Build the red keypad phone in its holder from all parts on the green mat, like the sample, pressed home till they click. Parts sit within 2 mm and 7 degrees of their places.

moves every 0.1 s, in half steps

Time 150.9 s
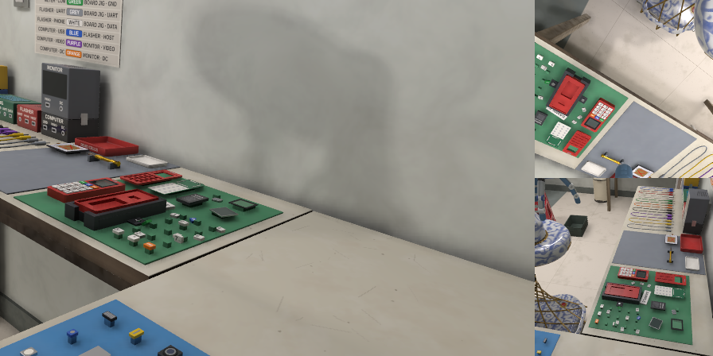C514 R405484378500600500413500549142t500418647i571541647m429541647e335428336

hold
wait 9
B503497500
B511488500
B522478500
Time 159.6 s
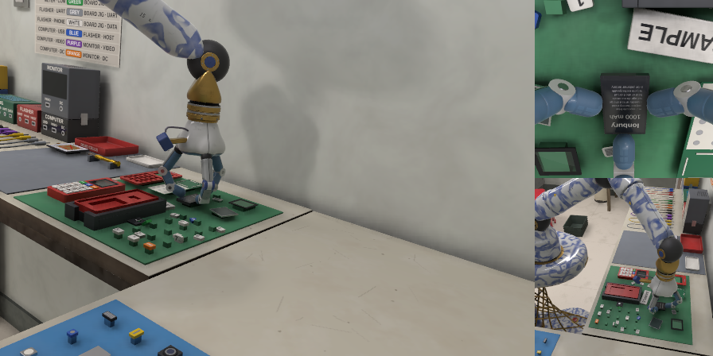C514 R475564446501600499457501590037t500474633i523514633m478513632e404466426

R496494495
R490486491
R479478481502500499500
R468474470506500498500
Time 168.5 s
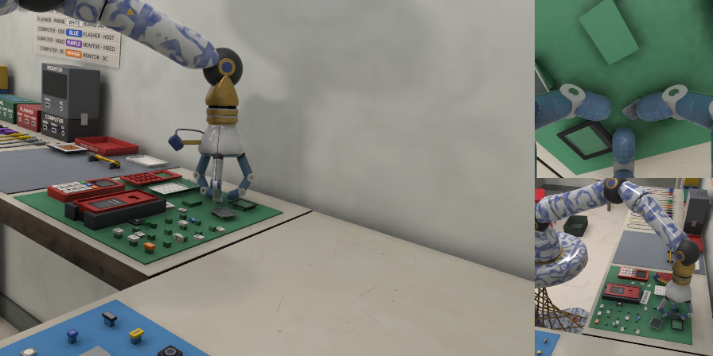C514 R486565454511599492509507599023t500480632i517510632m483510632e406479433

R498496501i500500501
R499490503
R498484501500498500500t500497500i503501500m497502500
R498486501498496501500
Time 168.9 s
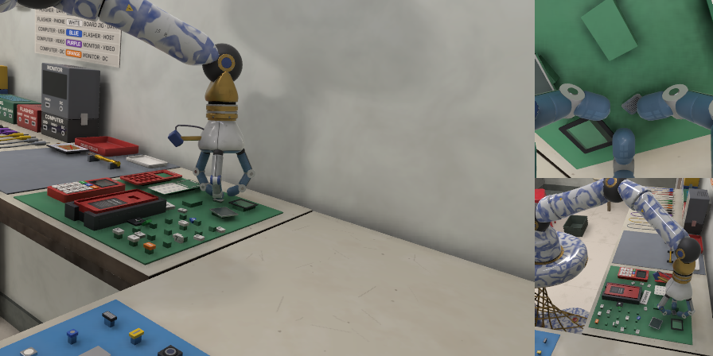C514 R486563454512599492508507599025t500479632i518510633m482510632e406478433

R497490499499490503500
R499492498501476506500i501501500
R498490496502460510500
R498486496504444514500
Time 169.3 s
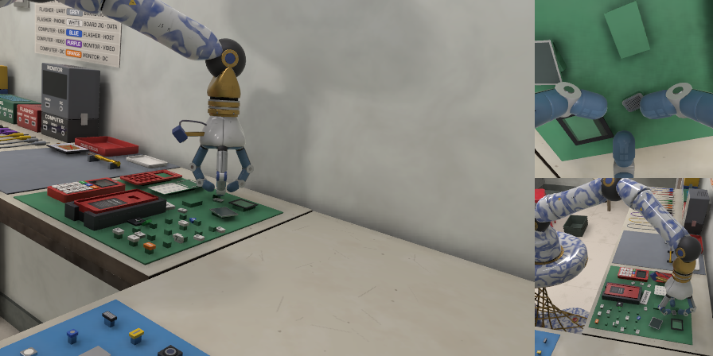C514 R486561454508600495485506599029t500477632i519511633m480511632e407476430

R497486497506436515500
R498486496505444511500e518488481
R498490496503458507500
R497494499502474504500
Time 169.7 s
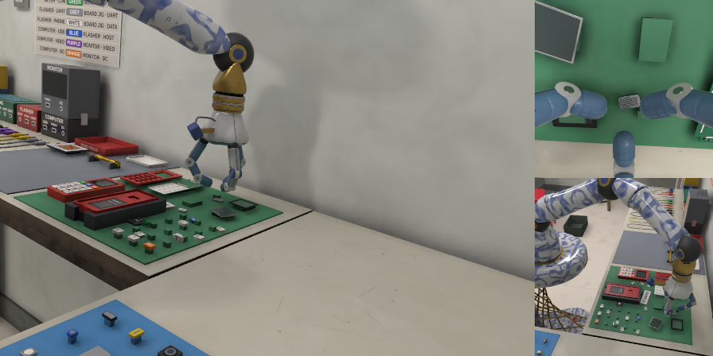C514 R485559453502600499450502586029t500477632i519511633m480511632e411473426

R497496499501488502500
hold
hold
hold
R499512498498492496500t500498500i502501500m498501500
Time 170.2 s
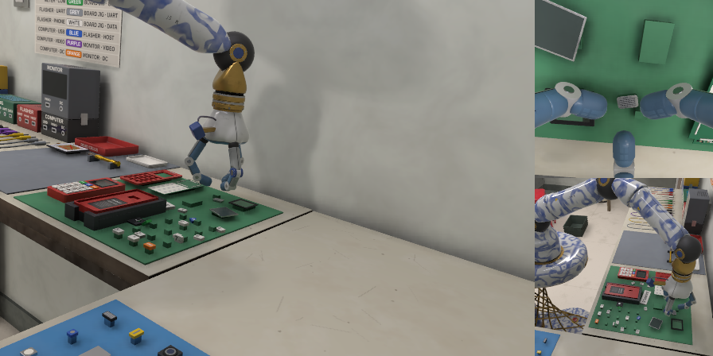C514 R485559453501600499447501585029t500477632i519511633m480511632e411472426

R499526498497484493500
R499532498497484493500i502501500
R499528498498486494500
R499520498498492496500
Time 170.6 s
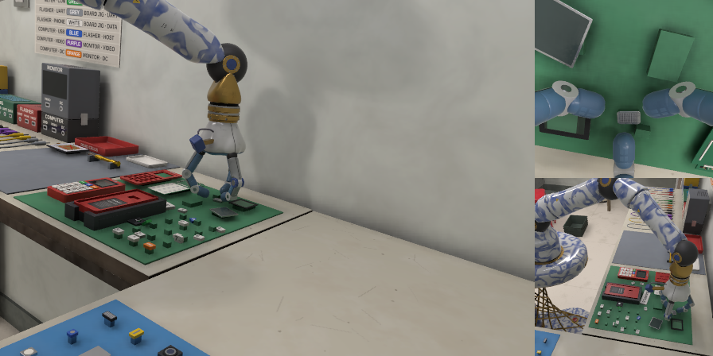C514 R485565453506600497438506578033t500476632i521512633m479512632e410473427

R500512500
hold
hold
Rt500503500i498499500m502499500
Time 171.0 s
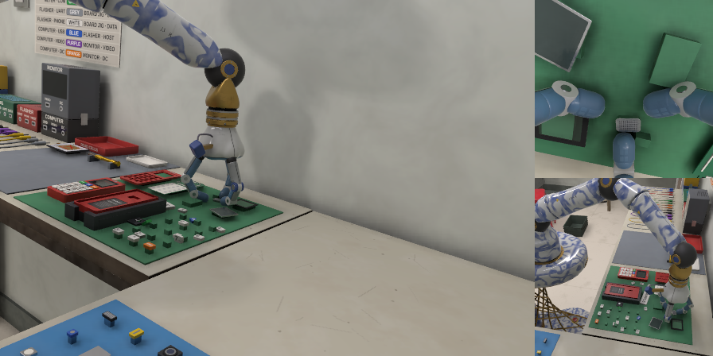C514 R485566453506600497437506578033t500476632i521512633m479512632e410474428

Rt500509500i493496500m507496500
Rt500512500i490494500m510494500
Rt500510500i489494500m510494500
Rt500499499i498499498m502499499
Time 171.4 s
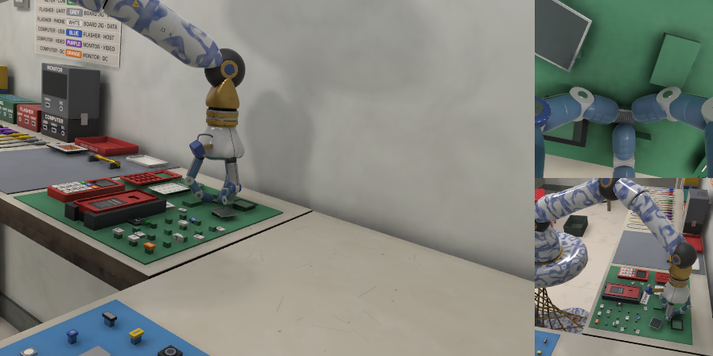C514 R485566453506600497437506578012t500487632i513507633m487507633e410474427

Rt500501498i496497497m504497497
Rt500503498i495497496m505497496
hold
Rt500499502i501501502m499501502
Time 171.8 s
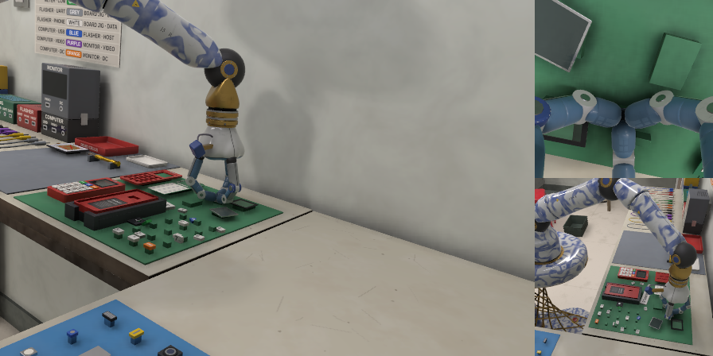C514 R485566453507600497437506578004t500489630i508505630m492504629e410474428

Rt500498501i502501502m498501502
Rt500501500i499500501m501500501
Rt500500501i500500501m499500501
R495494498t500502499i498499499m502499499
R488488492t500501501i500500501m500500501
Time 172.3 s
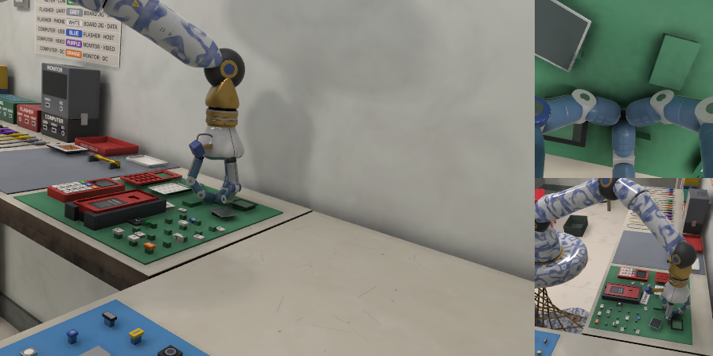C514 R484566452507600497437506578006t500488632i509505632m491505631e410473427

R477482482502502499500t500501500i499499500m501500500
R464478472504506500500t500503499i496498498m504498498
R447474462508510503500t500500501i501500501m500500501e458440483
R436472453511514504500e453432472
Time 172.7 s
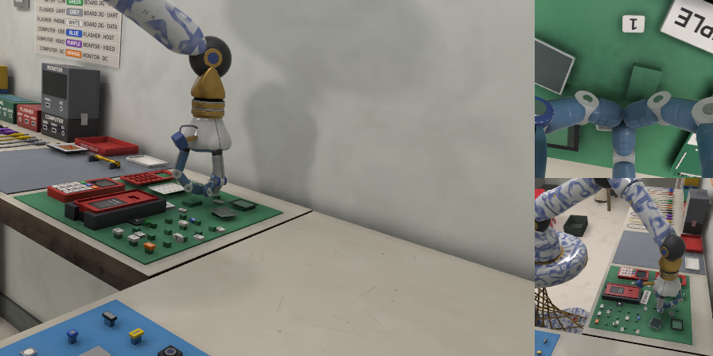C514 R477561447506600501441503580002t500490631i507504631m493504631e403463425

R429472446513516505500m498501502e452426460
R424476443515518504500
R424482445513516505500
R432488448509514507500
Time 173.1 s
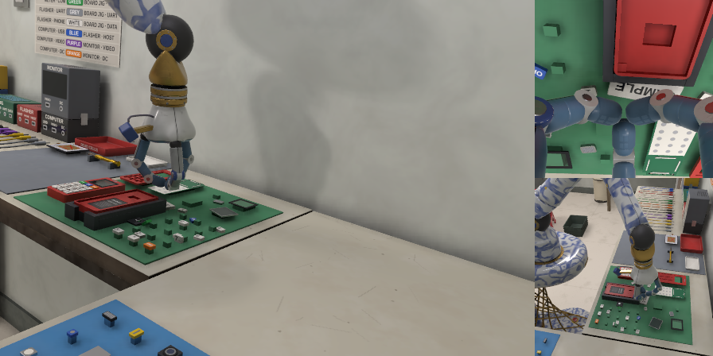C514 R461557435504599511451493587005t500489633i510505633m491505633e394448414

R444496456505512507500
R458504468502508504500
R472510479
R485512489498502501500
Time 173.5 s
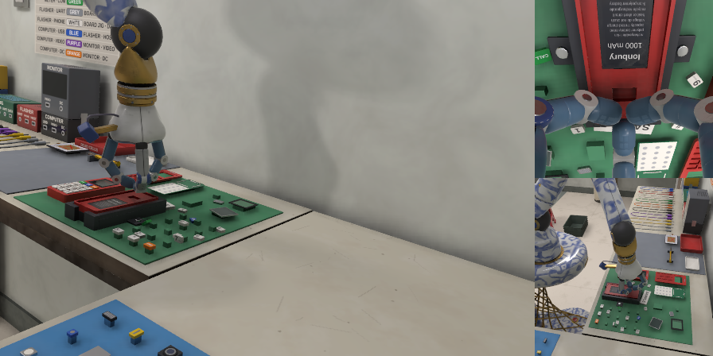C514 R451557428503599514456489589005t500489633i510505633m491505633e390442407

hold
R499502498
hold
hold
R503494503500502500500t500497500i502501500m498501500e497504508
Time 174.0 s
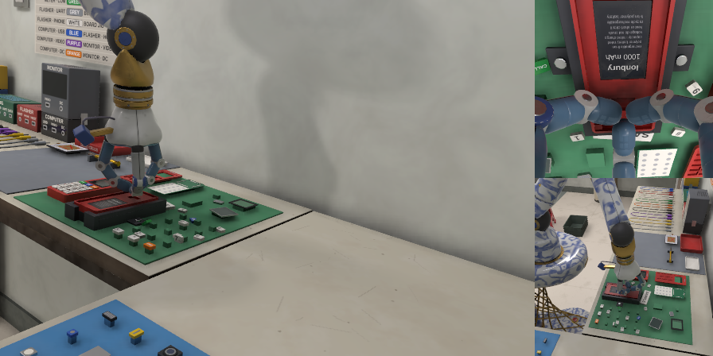C514 R451558427503599513457489590005t500489633i510505633m491505633e390442408

R509490505499506503500t500493500i506504500m494504500
R518492507497518503500
R531494511495534504500m495503500
R542498517492552506500
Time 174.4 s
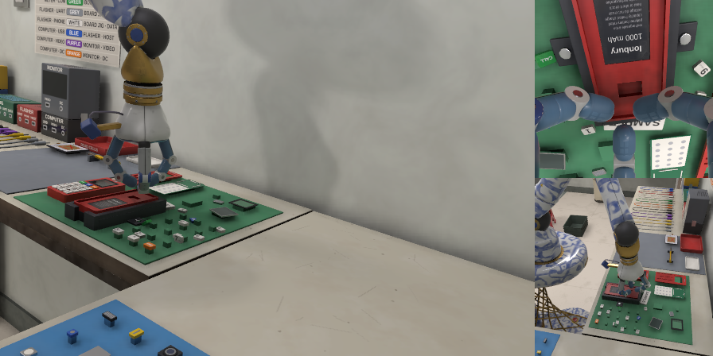C514 R455556429502599511470490595018t500483633i515509633m486509632e390444412

R550502520488566507500
R553504521487574506500e513562562
R549506518488570503500e515562555
R542508517492556501500e518552538
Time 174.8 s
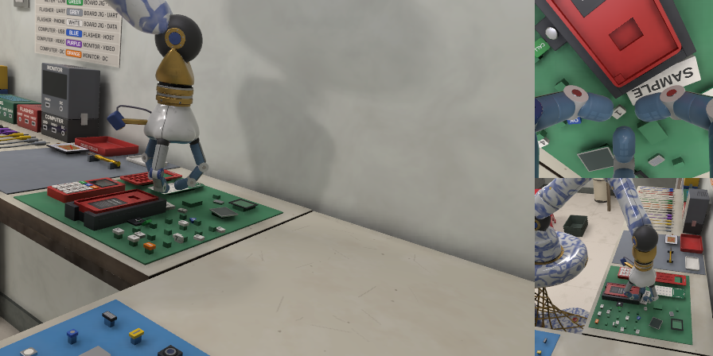C514 R465557433501600501521499598020t500482633i516509633m484509633e393457424

R533508512496540500500e518536523
R523506508499524498500e512522512
R513506505501510497500
hold
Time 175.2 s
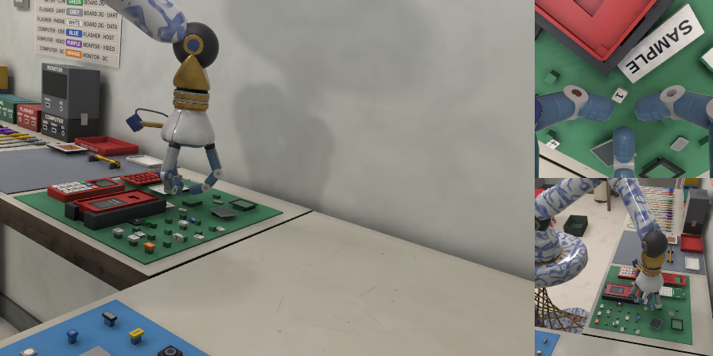C514 R471559435501600499540501592020t500482633i516509633m484509633e396463427

hold
R500500500500500500500
hold
hold
R499498498
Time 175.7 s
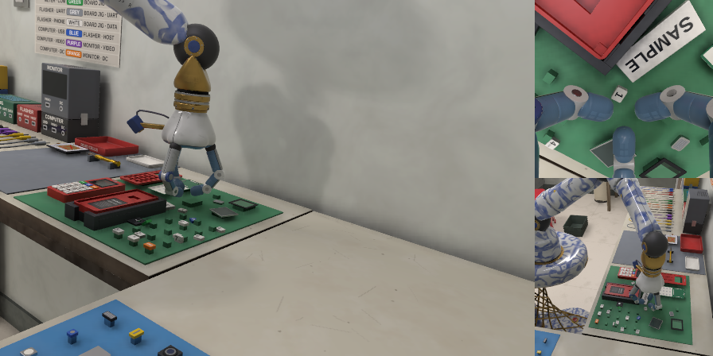C514 R471559435501600499540501592020t500482633i516509633m484509633e396463427

R499496498500502500500
R500494500500508500500
R498494501500516500500
R498492501500528500500
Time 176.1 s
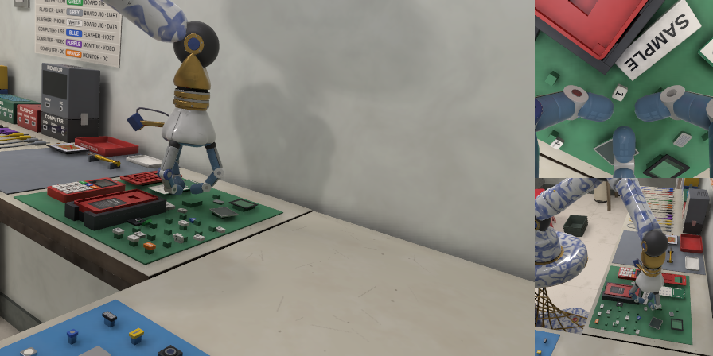C514 R471558435501600499546500589020t500482633i516509633m484509633e396463427

R497490499500538500500
R498490501502550499500
R496490502502558499500e488510514
R497490499500566500500e487516516
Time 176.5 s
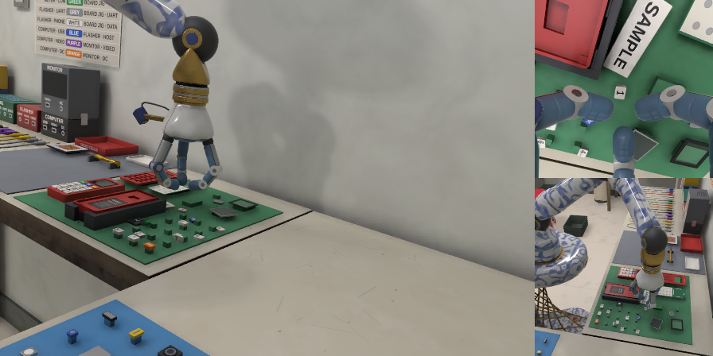C514 R470556435501600499574499567020t500482633i516509633m484509633e394464429

R497490499500570500500e489516515
R497490499500570500500
R496490500500570500500
R496490502500566500500
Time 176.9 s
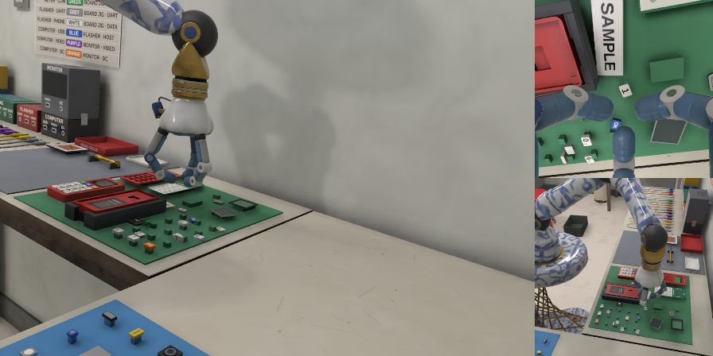C514 R469554435501600499598499521020t500482633i516509633m484509633e391466432

R497490499500562500500e489514511
R497490499500552500500e491514510
R496492502500542500500
R498492501500530500500
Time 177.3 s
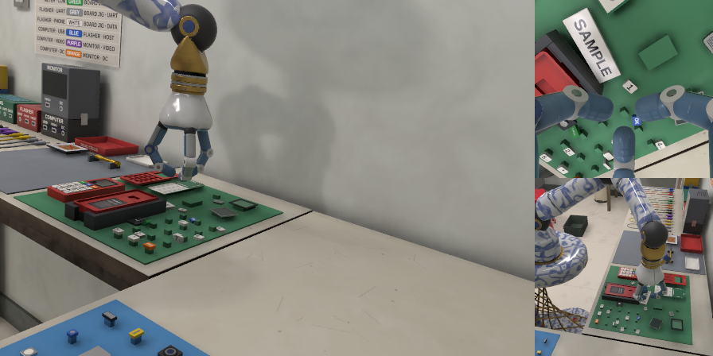C514 R469551435501600499598499482020t500482633i516509633m484509633e389469434

R497494499500520500500
hold
R500498500500502500500
hold
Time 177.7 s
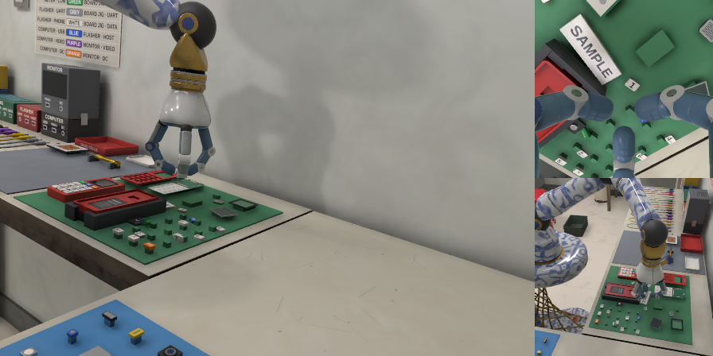C514 R468551435501600499596499473020t500482633i516509633m484509633e389469434

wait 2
Rt500503501i500500502m500500502
Rt500514505i502502511m497501511
Rt500531506i497501518m502498518
Rt500543498i496502518m502498518
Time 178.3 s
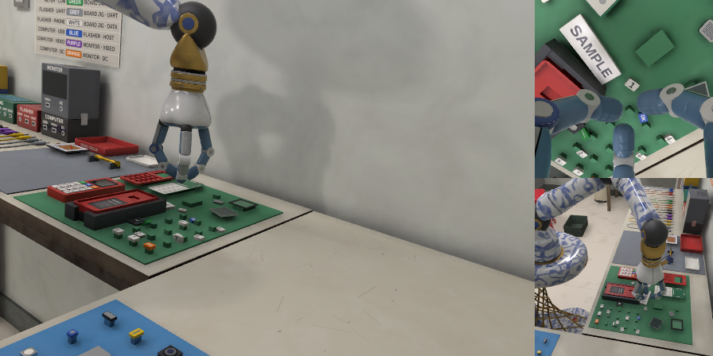C514 R468551435501600499596499473015t500495639i518511644m482510643e389469434

Rt500536493i495501512m503498512
Rm503498505
hold
Rt500501500i497498499m503498499
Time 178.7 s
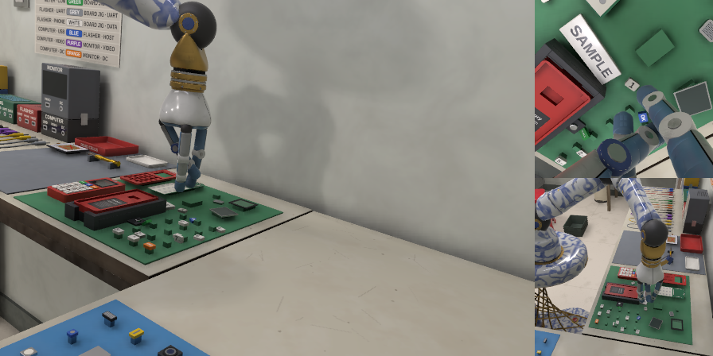C514 R468551435501600499596499473029t500531632i514513656m484509656e389469434

Rt500492505i495496492m507496492
Rt500484510i497495477m504498475
Rt500477511i503497461m500500460
Rt500477510i510502461m492505462
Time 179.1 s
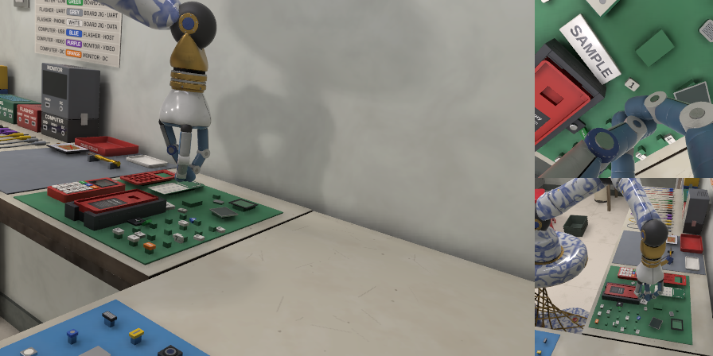C514 R468551435501600499596499473011t500522637i509505636m491503634e389469434

Rt500480509
Rt500485507i501504488m499504489
Rt500494502i502502496m498502496
hold
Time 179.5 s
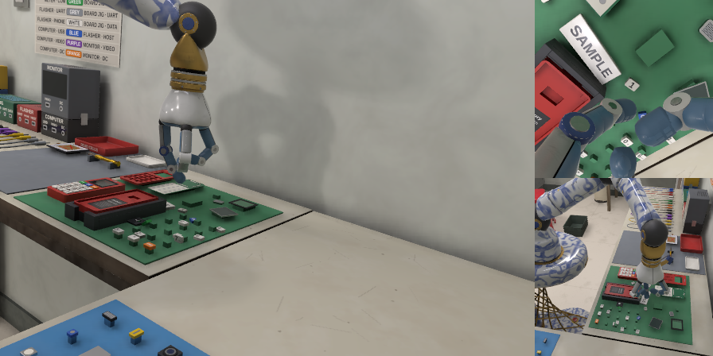C514 R468551435501600499596499473010t500502646i516509610m484508610e389469434

R496502500496500485500
R487508501487500455500e399514528
R479512502482500442500e364530534
R481512502483500446500e375542527
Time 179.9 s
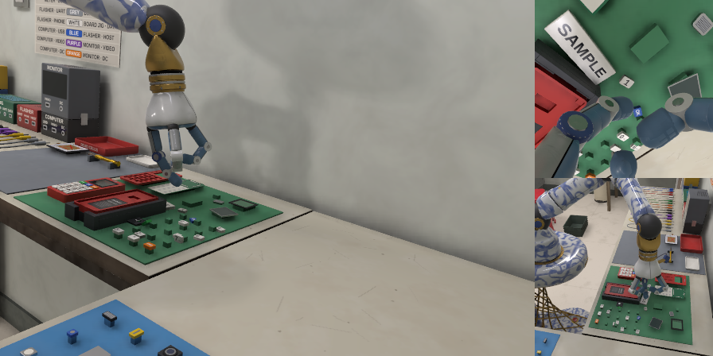C514 R467552435525596492593474474009t500500647i517509608m484509608e372471438

R490508498488500462500
R495502498494500481500
hold
hold
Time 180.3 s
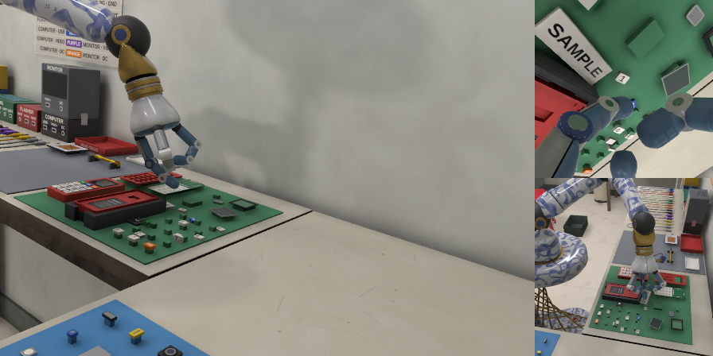C514 R466553435541590488587457476009t500500647i517509608m484509608e361476440

R500500500
R500498500498498501500
R500498500496494502500
R502498499496486506500
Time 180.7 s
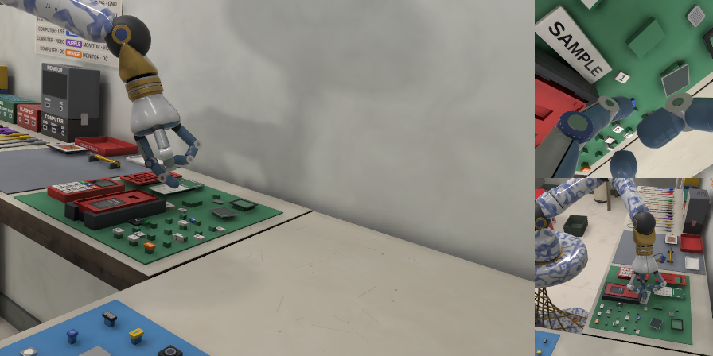C514 R466553435541590487588457478009t500500647i517509608m484509608e361476440

R504496498494474511500
R504496498490464517500
R504494500488454523500
R506494499489446526500e551462478
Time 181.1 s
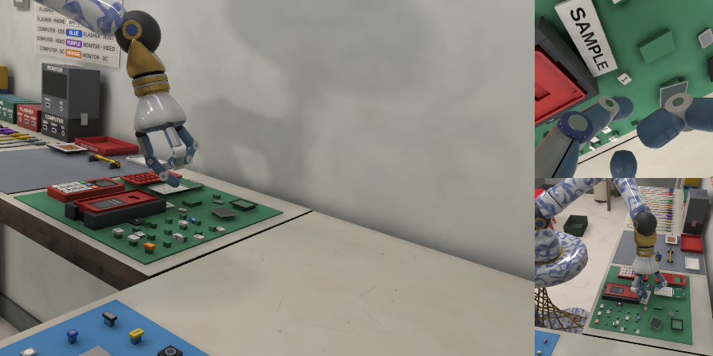C514 R466552435533594490594467504009t500500647i517509608m484509608e368469437

R506494499490438528500
R506494499493432529500
R506494498495430528500
R507494497498430527500e560476472
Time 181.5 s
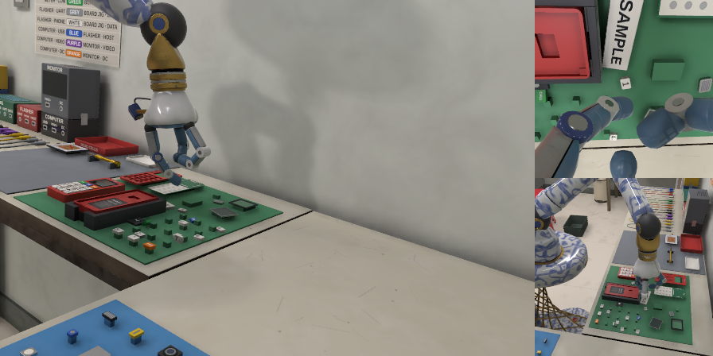C514 R467551435516599496585488551009t500500647i517509608m484509608e381461430

R506494499499436522500e553484475
R506496499502440519500
R506496498502448514500
R504496498502458510500
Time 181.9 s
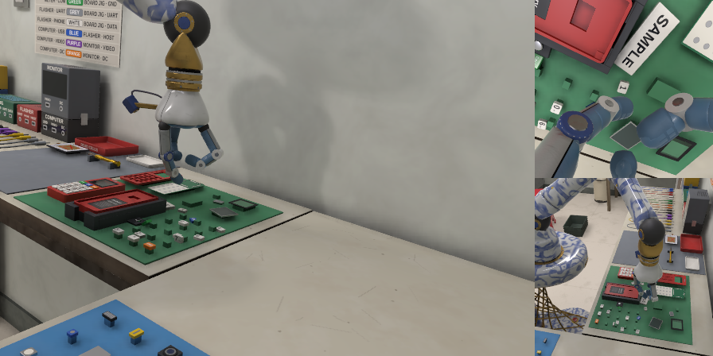C514 R468551434503600500555499583009t500500647i517509608m484509608e391458425

R502498499502470504500
R503500501501482502500e504500498
R502500499500492500500
R502500499
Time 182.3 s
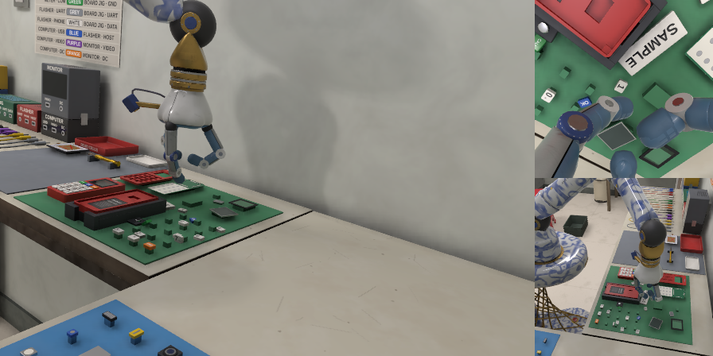C514 R469550435501600500541499591009t500500647i517509608m484509608e393457424

hold
R500500500500500500500
hold
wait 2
Rt500488504i503502511m497502511
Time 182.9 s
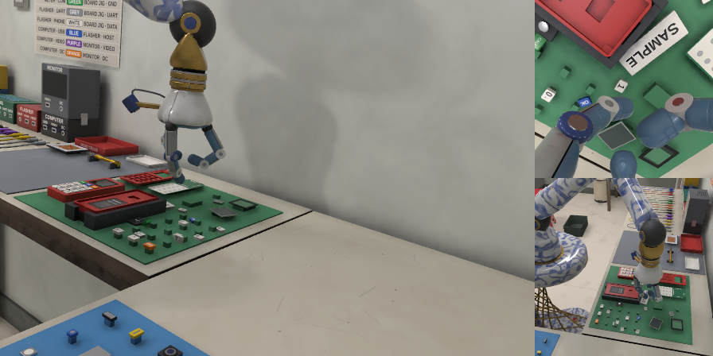C514 R469550434501600500541499591009t500500647i517509608m484509608e393457424

Rt500464508i517510531m482510531
Rt500442506i540523538m460524538
Rt500436498i548528527m451528527
Ri536521510m464521510
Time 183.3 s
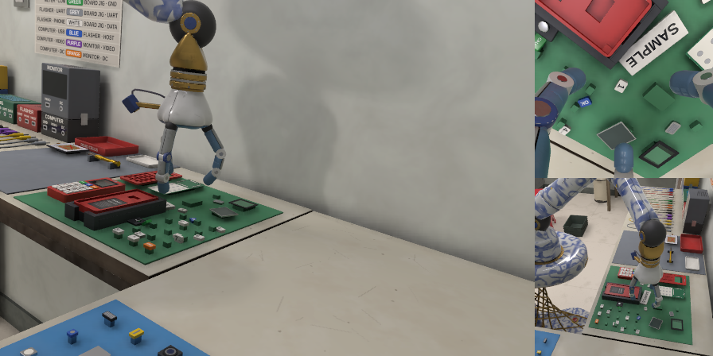C514 R469550434501600500541499591098t500446654i551529647m449529648e393457424

Ri517510500
Rt500488495i508504498m492504498
hold
Rt500499498i499500499m500500499
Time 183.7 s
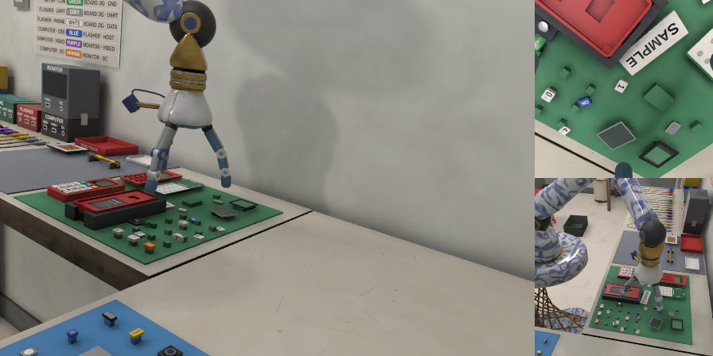C514 R469550434501600500541499591142t500420647i570540647m430540647e393457424

Rt500508500i492496500m507496500
R500498500t500514500i490494500m510495500
Ri490494500m510495500
Rt500507499i491495499m509495499
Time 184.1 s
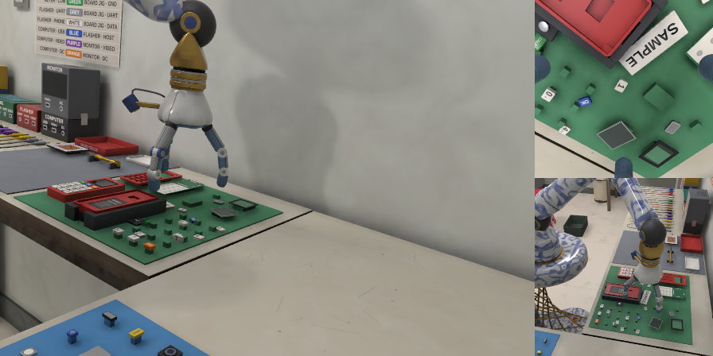C514 R469550434501600500541499591122t500432647i560534647m439535647e393457424

Rt500504500i490495500m509495500
Rt500504500i490494500m509495500
Rt500505500i489494500m510494500
Rt500507500i490494500m510494500
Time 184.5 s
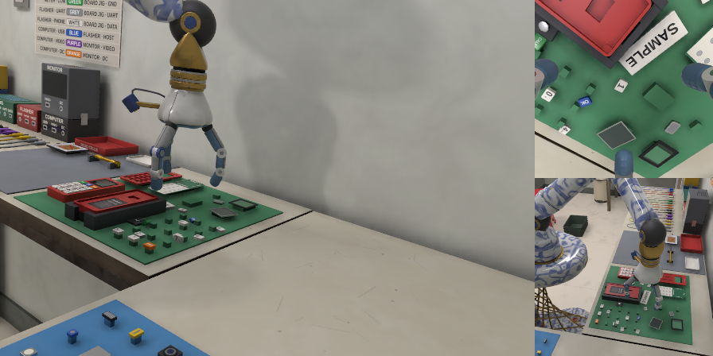C514 R469550434501600500541499591101t500437647i548528647m450529647e393457424

Rt500508500i490494500m510494500
Rt500509500i490494496m510494498
Rt500509500i490494492m510494494
Rt500509500i490494488m510494490
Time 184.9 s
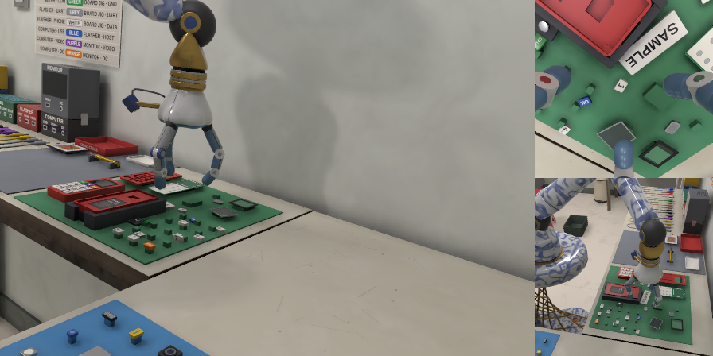C514 R469550434501600500541499591075t500448647i535520643m463521645e393457424

Rt500508500i490494490m511494488
Rt500511494i490494493m510494491
Rt500512489i490495497m509495495
Rt500512488i492495499m509495499
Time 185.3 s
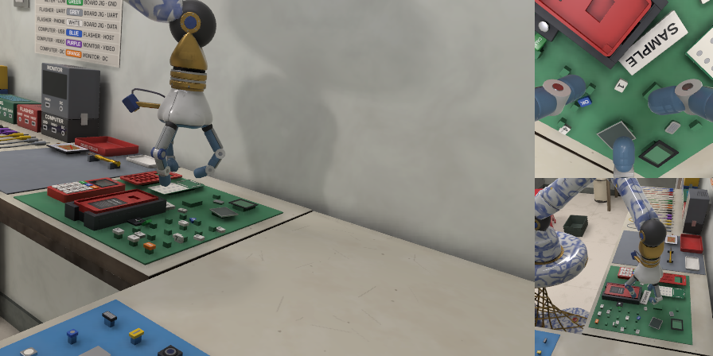C514 R469550434501600500541499591047t500461642i523514633m475514633e393457424

Rt500512491i491495500m510494500
Rt500509496i496497500m505497500
Rt500507498i495497500m505497499
Rt500505499
